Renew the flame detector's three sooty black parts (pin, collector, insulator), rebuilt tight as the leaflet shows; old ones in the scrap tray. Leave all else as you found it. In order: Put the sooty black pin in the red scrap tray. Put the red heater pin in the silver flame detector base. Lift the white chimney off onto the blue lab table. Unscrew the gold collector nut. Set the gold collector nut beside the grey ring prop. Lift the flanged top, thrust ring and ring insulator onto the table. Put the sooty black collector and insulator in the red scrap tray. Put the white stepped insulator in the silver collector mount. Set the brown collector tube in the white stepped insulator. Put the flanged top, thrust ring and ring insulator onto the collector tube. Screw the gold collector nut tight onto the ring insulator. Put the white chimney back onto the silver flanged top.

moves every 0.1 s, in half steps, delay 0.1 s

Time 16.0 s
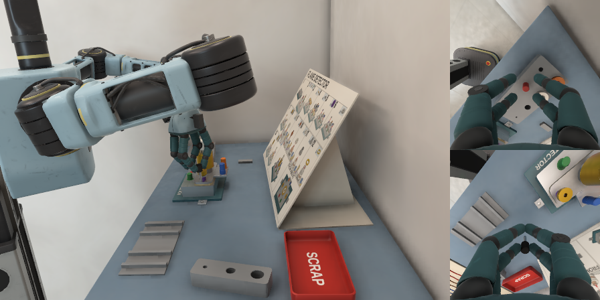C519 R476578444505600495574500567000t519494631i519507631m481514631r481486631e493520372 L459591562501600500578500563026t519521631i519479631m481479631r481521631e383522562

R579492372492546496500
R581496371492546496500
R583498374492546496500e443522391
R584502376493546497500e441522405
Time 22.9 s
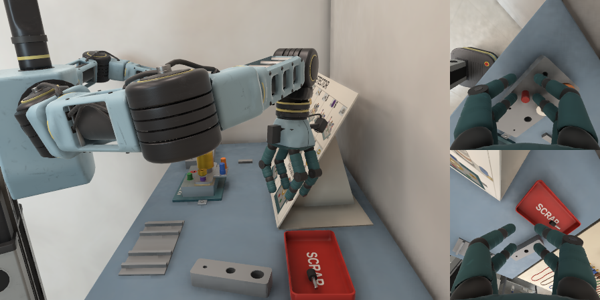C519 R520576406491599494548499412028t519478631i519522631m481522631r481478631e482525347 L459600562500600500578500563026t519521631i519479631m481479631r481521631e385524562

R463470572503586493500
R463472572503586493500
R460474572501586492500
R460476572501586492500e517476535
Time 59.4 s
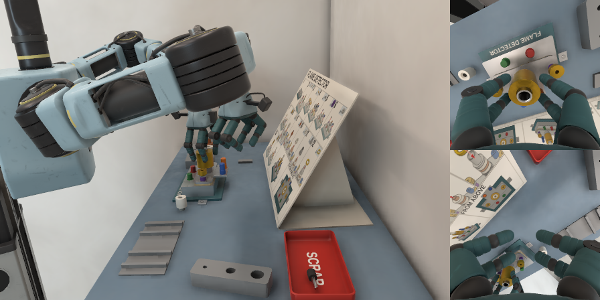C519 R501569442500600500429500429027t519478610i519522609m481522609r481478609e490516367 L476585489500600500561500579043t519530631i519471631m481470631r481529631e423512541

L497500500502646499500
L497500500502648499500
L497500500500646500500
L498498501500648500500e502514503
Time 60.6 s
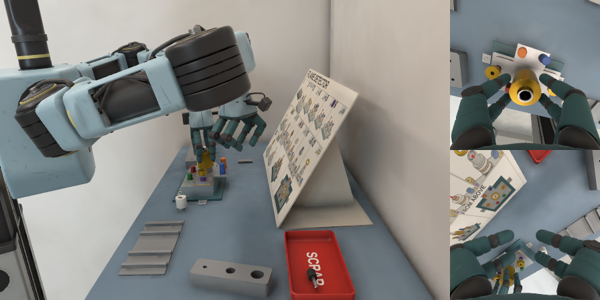C519 R501570442500600500429500429027t519478610i519522609m481522609r481478609e490516367 L477585489500600500500500400043t519530631i519471631m481470631r481529631e423520543

L497498500500646500500
L497500500500648500500
L497500500500646500500
L497500500502648499500e501510502
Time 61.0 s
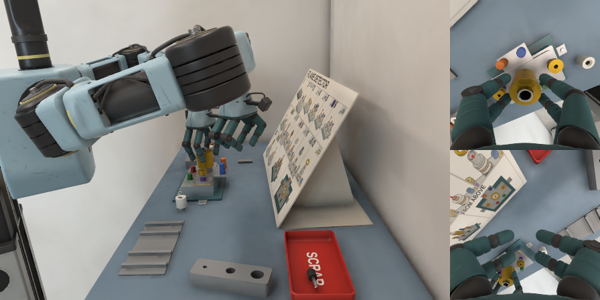C519 R501569442500600500429500429027t519478610i519522609m481522609r481478609e490516367 L476585489500600500427500432043t519530631i519471631m481470631r481529631e423523544

L497500500502646499500
L497498500500648500500
L497498500500646500500
L498500501500648500500e502506499
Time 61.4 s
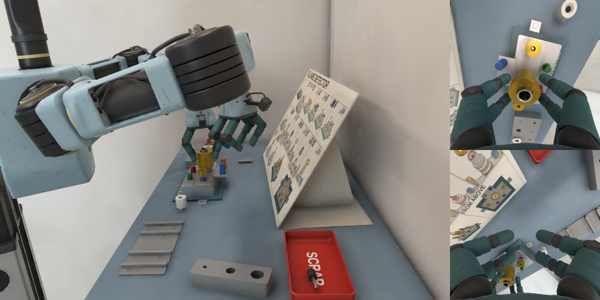C519 R501569442500600500429500429027t519478610i519522609m481522609r481478609e490516367 L476585489500600500400500508043t519530631i519471631m481470631r481529631e423524544

L498500501500622500500
L500498500500578500500
hold
L497498500500512500500
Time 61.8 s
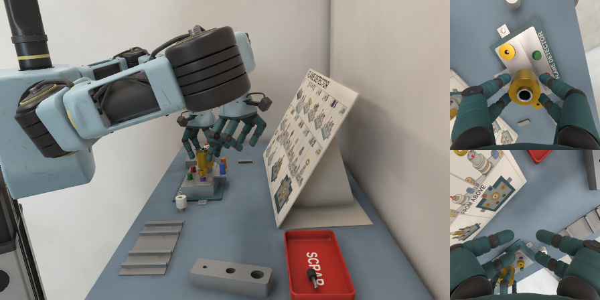C519 R501569442500600500429500429027t519478610i519522609m481522609r481478609e490516367 L477585489500600500418500558043t519530631i519471631m481470631r481529631e423524544

L497500500
hold
hold
Lt500495500i500504500m500504500r500495500
hold
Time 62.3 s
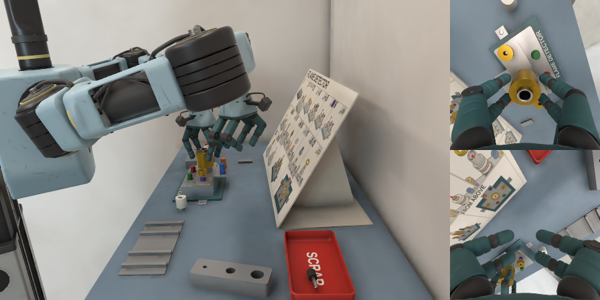C519 R501569442500600500429500429027t519478610i519522609m481522609r481478609e490516367 L477585489500600500419500559043t519530631i519471631m481470631r481529631e423524544

L497498500502498499500t500495500i500504500m500504500r500495500
L497498500502490499500t500495500i500504500m500504500r500495500
L497498500500454500500t500497500i500504500m500504500r500495500
L497500500500410500500t499500500i500500501m500504500r500500501
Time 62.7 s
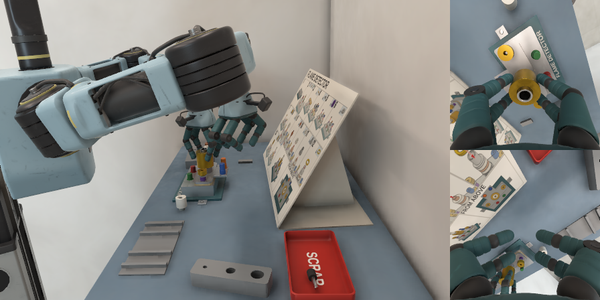C519 R501569442500600499429500429027t519478610i519522609m481522609r481478609e490516367 L476585489501600500418500557033t519524631i519475631m481475631r481524631e423524544

L498500501500376500500t500493498i500509498m500508498r500491498
L498500501500360500500t500481493i500527490m500526491r500473489
L498498501499356498500t500470486i500541477m500539478r500459476e500488497
L498498501499354498500t500469485i500543474m500542475r500457473
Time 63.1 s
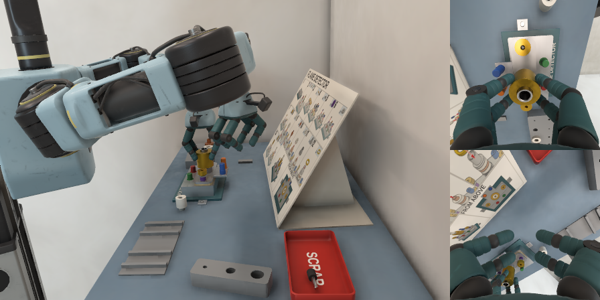C519 R501569442500600500429500429027t519478610i519522609m481522609r481478609e490516367 L476585489500600500400500494029t519522631i519477631m481478631r481521631e423524544

L498498501499352498500
L498498501499352498500
L498498501499352498500t499471486i500542474
L498498501500352500500e499488498
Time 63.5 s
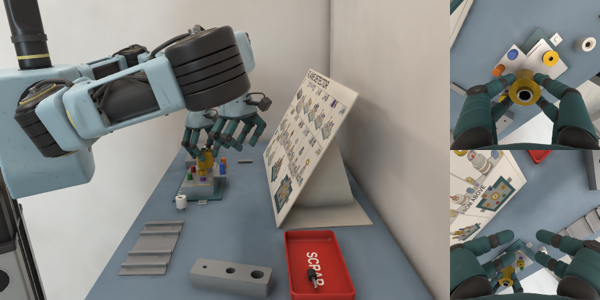C519 R501569442500600500429500429027t519478610i519522609m481522609r481478609e490516367 L476585489501600500437501423027t520521630i519478631m481479630r481521631e423522544

L498498501500352500500
L498498501499354498500
L498498501499354498500
L498498501499354498500e499482496
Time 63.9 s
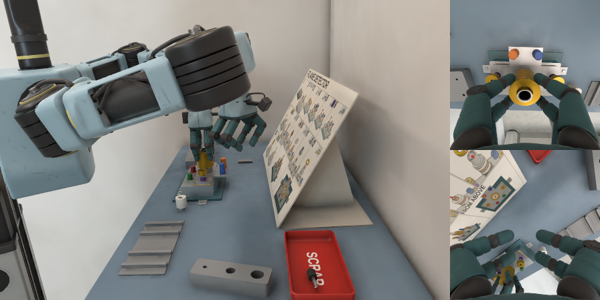C519 R501569442500600500429500429027t519478610i519522609m481522609r481478609e490516367 L476585489500600500514500401027t520521630i519478631m481479630r481521631e423520543

L498498501499352498500
L498498501500352500500
L498498501499352498500
L498498501499352498500
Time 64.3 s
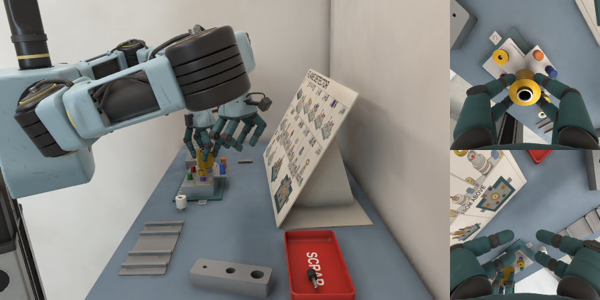C519 R501569442500600500429500429027t519478610i519522609m481522609r481478609e490516367 L477585489500600500582500443027t520520630i519478631m481479630r481521631e423517542

L497498502500354500500
L497498502500354500500e500482493
L497498502500354500500
L497498502500352500500
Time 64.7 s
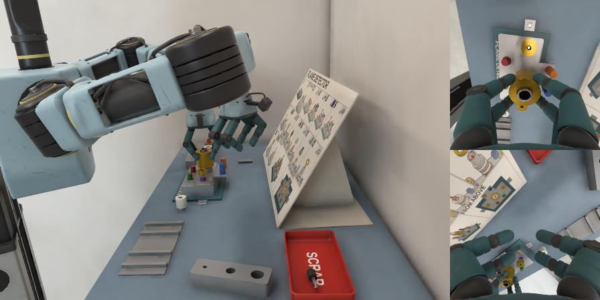C519 R501570442500600500429500429027t519478610i519522609m481522609r481478609e490516367 L477585489500600500598500522026t520520630i519478631m481479630r481521631e423515542

L497498502500352500500
L496498501500352500500
L496498501500352500500
L496498501500354500500e499474488
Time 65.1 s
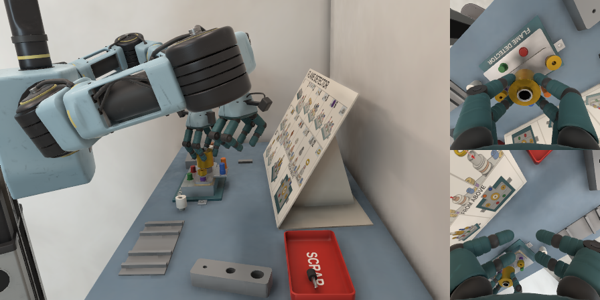C519 R501569442500600500429500429027t519478610i519522609m481522609r481478609e490516367 L477585489500600500550500587026t520520630i519478631m481479630r481521631e423512541

L496498501500354500500
L496498501500362500500
L497498500500398500500
hold
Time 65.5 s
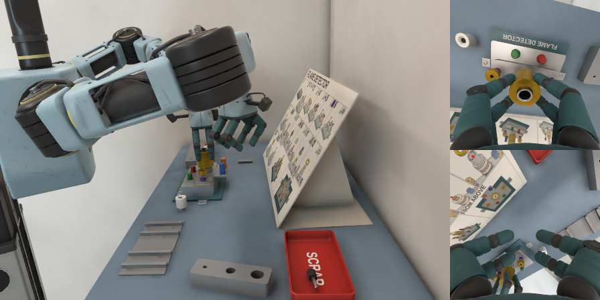C519 R501570442500600500429500429027t519478610i519522609m481522609r481478609e490516367 L477585489500600500472500596026t520520630i519478631m481479630r481521631e422508539

L497498500500478500500
hold
hold
hold
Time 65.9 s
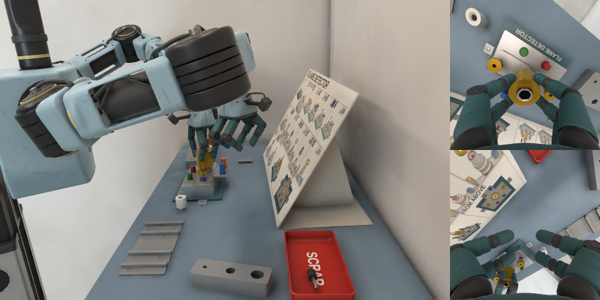C519 R501569442500600500429500429027t519478610i519522609m481522609r481478609e490516367 L477585489500600500457500590028t520521630i519477631m481478630r481521631e422508539

Lt499485495i501524490m501523491r501476490
Lt499500500i500499500m500499500r500499500
Lt500502500i500498500m500498500r500502500
L497498500500508500500t500504500i500496500m500496500r500504500
L497500500500546500500t500506500i500495500m500495500r500507500
L497500500500590500500t499507500i500494500m500494500r500507500
L497500500500624500500t499505500i500497500m500496500r500505500
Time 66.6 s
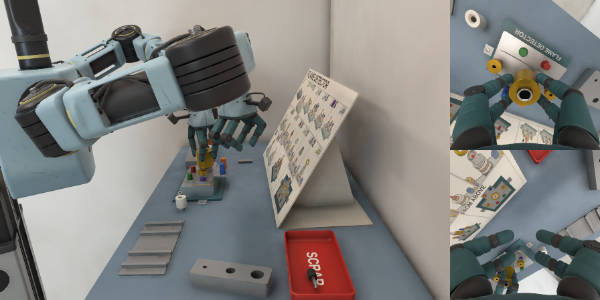C519 R501569442500600500429500429027t519478610i519522609m481522609r481478609e490516367 L477585489500600500468500595038t520527631i519472631m481473631r481527631e422509539

L498498501502640499500t499502500m500498500r500502500
L498498501502646499500
L498500501502646499500
L497500500500646500500
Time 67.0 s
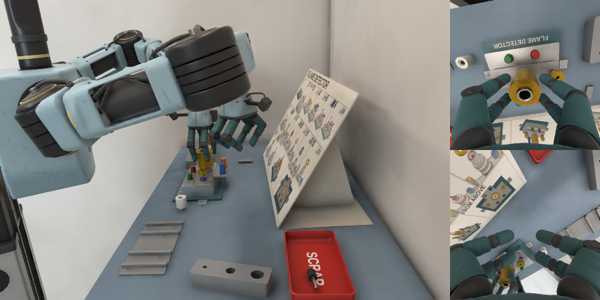C519 R501569442500600500429500429027t519478610i519522609m481522609r481478609e490516367 L477585489500600500544500590044t519530631i519470631m481470631r481530631e423513541

L497500500500646500500e502516506
L497500500500648500500
L497498500502648499500
L497498500502648499500
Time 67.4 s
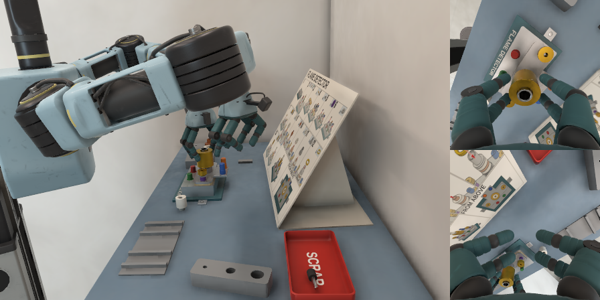C519 R501569442500600500429500429027t519478610i519522609m481522609r481478609e490516367 L477585489500600500596500529044t519530631i519470631m481470631r481530631e423515542

L497498500502646499500
L497500500500646500500
L498500501500646500500e501512502
L498500501500646500500
